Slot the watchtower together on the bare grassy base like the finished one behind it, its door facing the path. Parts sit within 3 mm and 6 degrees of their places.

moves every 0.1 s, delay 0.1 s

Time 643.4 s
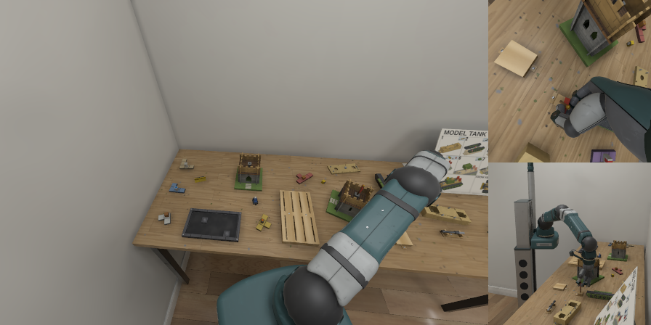C545 R672677365557580481424560525000t536536606i519534605m506543574e598590320

Rt495500500
Rt495501500i500499499
Rt497501500
Rt498501500
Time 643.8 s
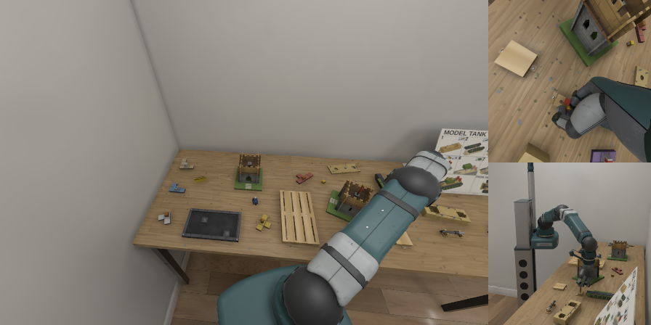C545 R672677365557580481424560525000t533535607i519534605m506543574e598590320

hold
R500495500
R500490500
R500482500
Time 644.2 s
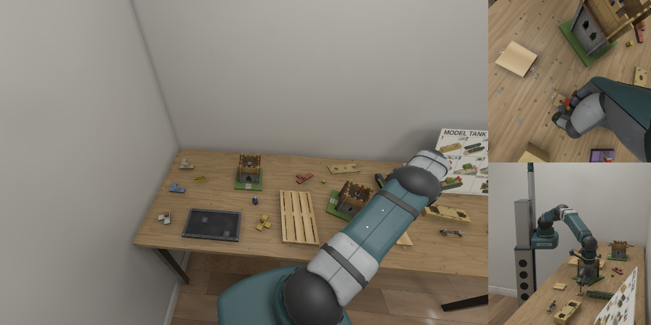C545 R671676365557580481424560525000t533535607i519534605m506543574e598589320

R499474500
R495464501
R488459503
R476461507
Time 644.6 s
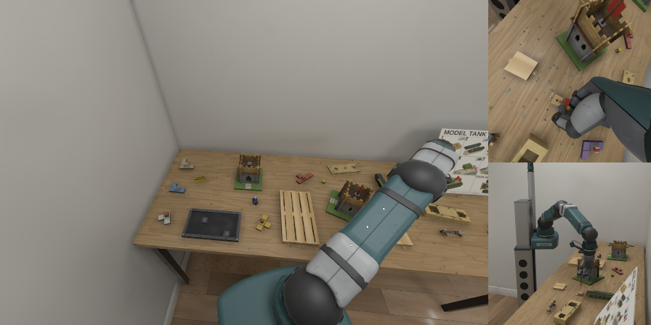C545 R670663366557580481424560525000t533535607i519534605m506543574e596584319

R465465511500501500500
R461466512
R460467511500501500500
R460468511
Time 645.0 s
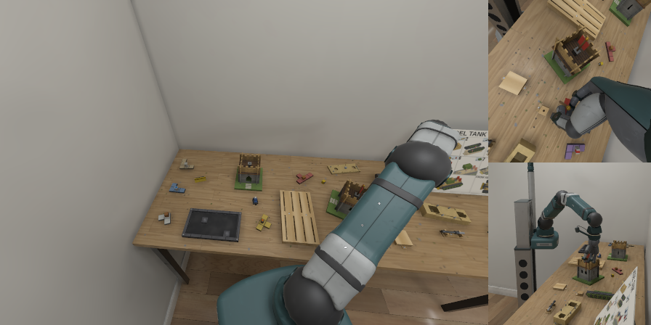C545 R655647370557580481425560526000t533535607i519534605m506543574e586569317

R460468512
R459471513500501500500
R456476513
R453486514500501500500
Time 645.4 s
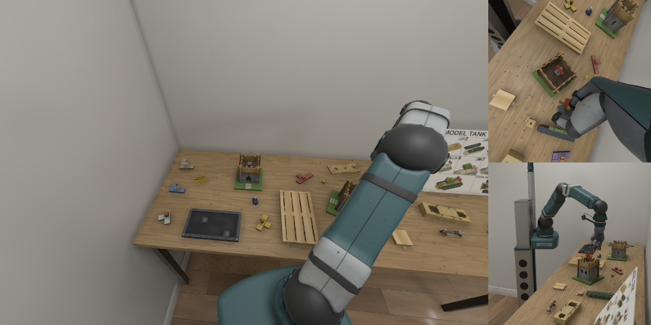C545 R637634376557580481425561528000t533535607i519534605m506543574e574558315

R451495515
R450501515499501501500
R449503514500502501500
R450504515
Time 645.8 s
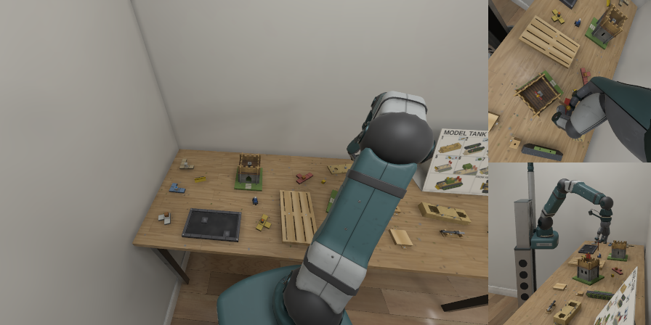C545 R615632382557580479425560528000t533535607i519534605m506543574e563551315

R450505515500501500500
R450506515
R450506514500501500500
R449505515
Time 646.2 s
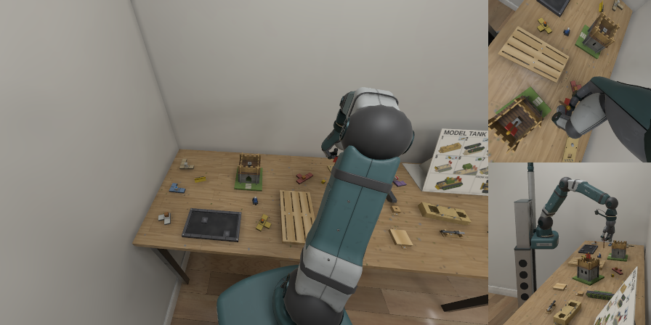C545 R592634389556580479426560530000t533535607i519534605m506543574e554549316

R450505515501501500500
R450506515
R450506514500501500500
R450506515
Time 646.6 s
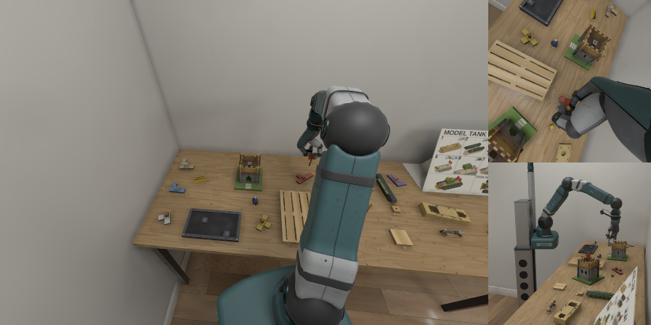C545 R570636395556580479426560531000t533535607i519534605m506543574e546548318

R450505515500501500500
R450506515501501500500
R450506515501501500500
R449506515
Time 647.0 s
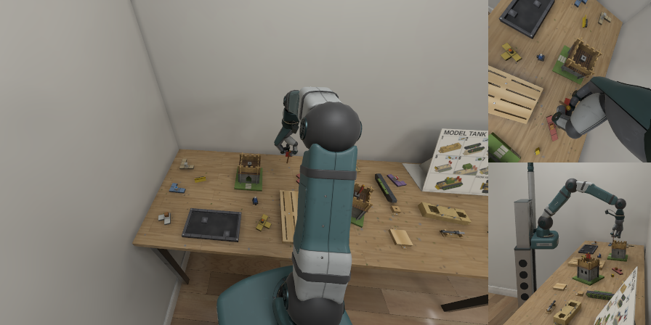C545 R548639402555580478427560533000t533535607i519534605m506543574e538551322

R449506515500501500500
R450506514
R451506514501501500500
R454507514
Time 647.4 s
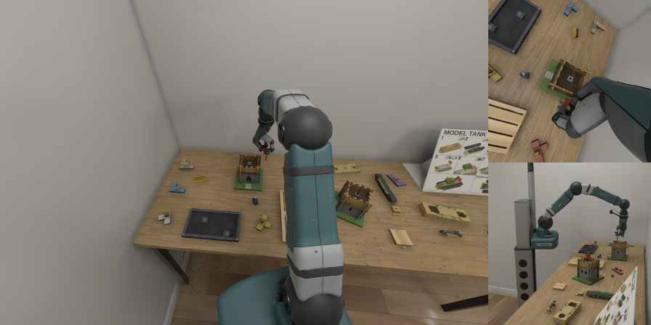C545 R525641408555580477427559534000t533535607i519534605m506543574e529556328

R459510512501501500500
R473513508
R488513503
R497508501
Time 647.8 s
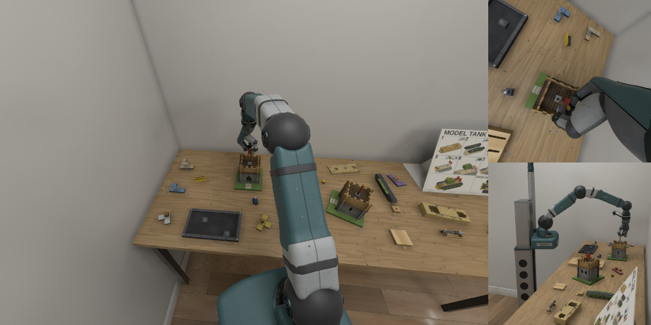C545 R511646413554581477427559535000t533535607i519534605m506543574e522562334

R500503500
hold
hold
R500499500500500500500
hold
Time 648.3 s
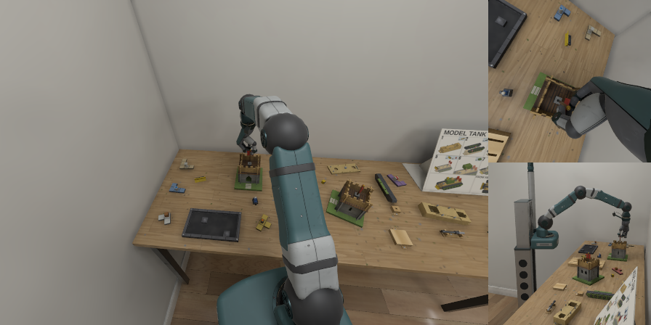C545 R510648413554581477427559535000t533535607i519534605m506543574e522563334

R500500500
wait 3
R500502499
R500503499500501500500
R500504499
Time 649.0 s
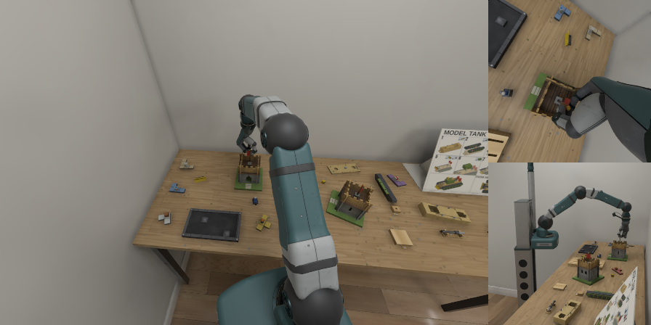C545 R510648413554581477427559535000t533535607i519534605m506543574e522563334

R500504499500501500500
R500502499
hold
R500501500
R500503500
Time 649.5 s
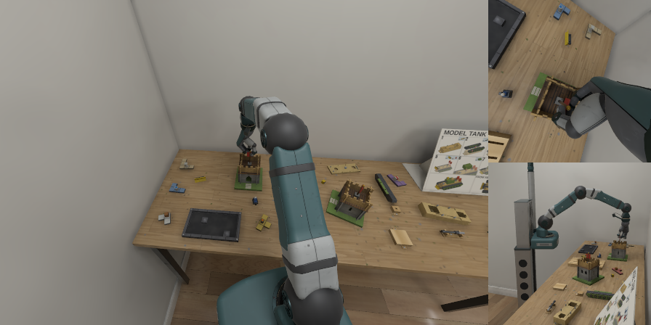C545 R510649412554581477428559536000t533535607i519534605m506543574e522563334

R500504500
R500504500
R500504500
R500505500
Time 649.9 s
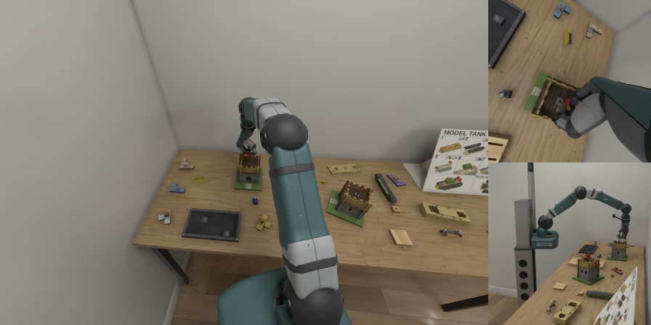C545 R510651412554581476428559536000t533535607i519534605m506543574e521564335

R500505500
R500505500
R501505501
R501504501
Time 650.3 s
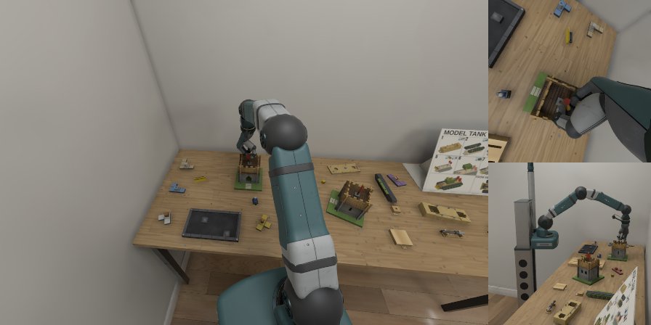C545 R510653412554581476428559536000t533535607i519534605m506543574e521564335

hold
hold
Rt501501499
hold
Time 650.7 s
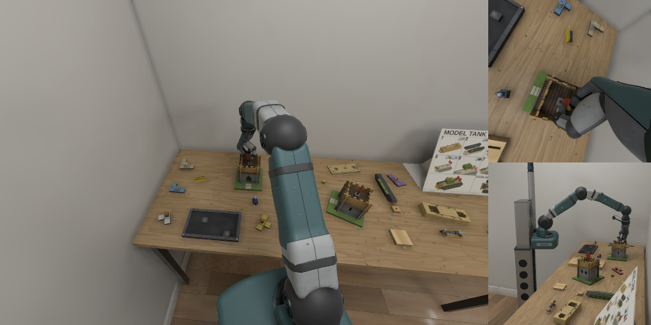C545 R510654412554581476428559536000t533535607i519534605m506543574e521565336

Rt501501499
R500500500t501500500
Rt501500500
Rt501500500
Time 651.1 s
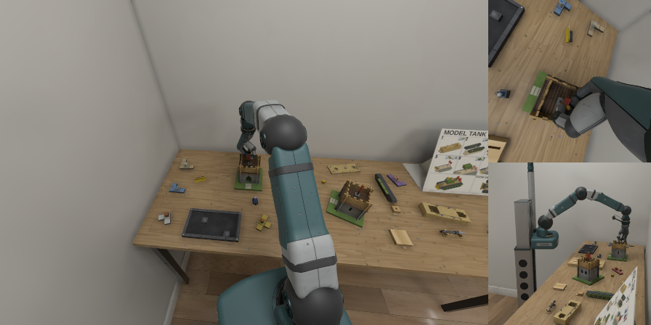C545 R510654412554581477428559536000t536536606i520534605m506543574e521565336

Rt501500500
Rt501500500
Rt502500500
hold
Rt502500500
hold
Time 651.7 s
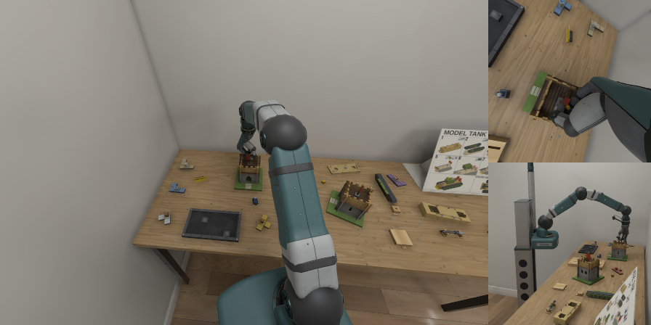C545 R510654412554581477428559536000t538535606i519533604m506543574e521565336

Rt508500498
hold
Rt508501498
Rt505501498
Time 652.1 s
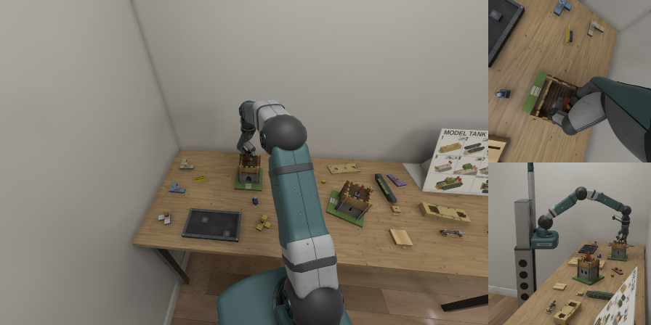C545 R510654412554581477428559536000t545535605i519533604m506543574e521565336

hold
hold
hold
R501495502
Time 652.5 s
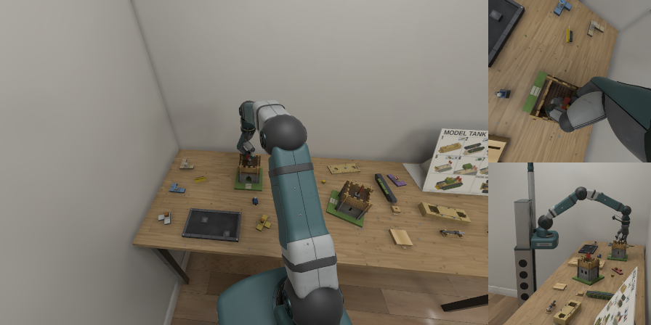C545 R510654412554581477428559536000t550536603i519533604m506543574e521565336

R501489503
R501481502
R501474500
R502469498
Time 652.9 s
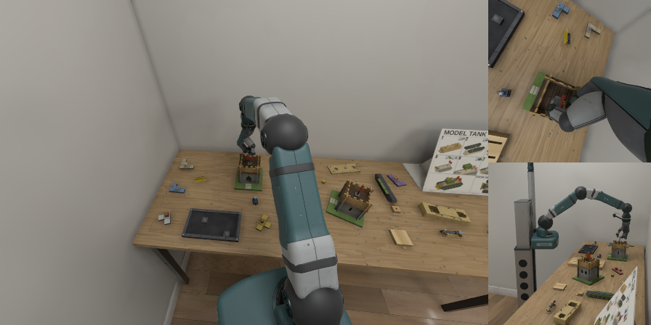C545 R510648413554581477428559536000t550536603i519533604m506543574e522564335

R505470494
R513476484
R521482473
R526487466
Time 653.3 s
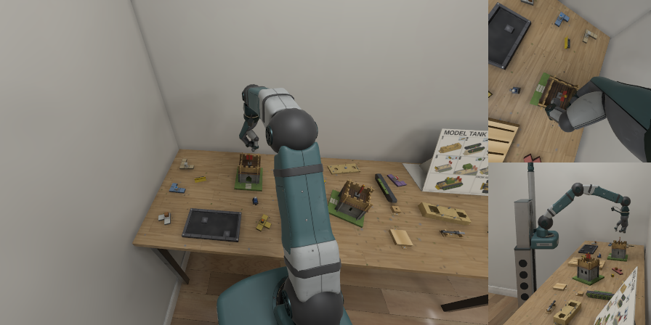C545 R515636408554581477428559536000t550536603i519533604m506543574e524558330

R528492464
R527494465
R525494467
R519495475
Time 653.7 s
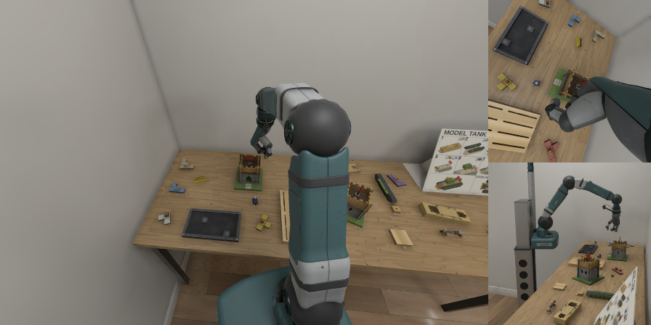C545 R526633393554581477428559536000t550536603i519533604m506543574e529546316

R512497485
R506499493
hold
hold
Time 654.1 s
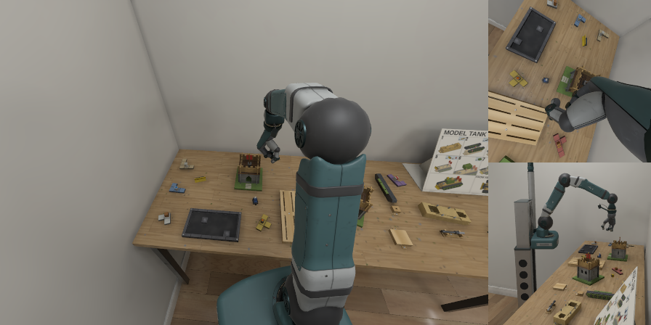C545 R531632387554581477428559536000t550536603i519533604m506543574e532542308

hold
R500500501500500500500
hold
hold
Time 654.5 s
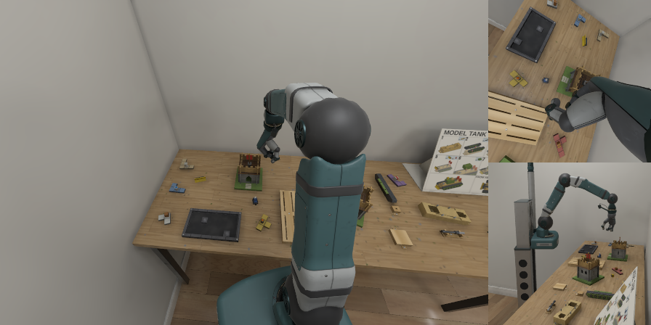C545 R531631387554581477428559536000t550536603i519533604m506543574e532542309

hold
hold
hold
hold
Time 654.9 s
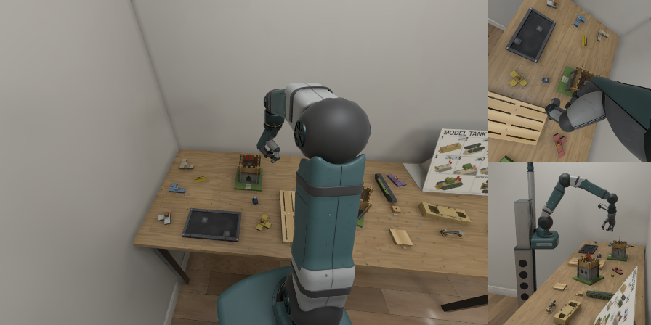C545 R531632387554581477428559536000t550536603i519533604m506543574e532542309

done
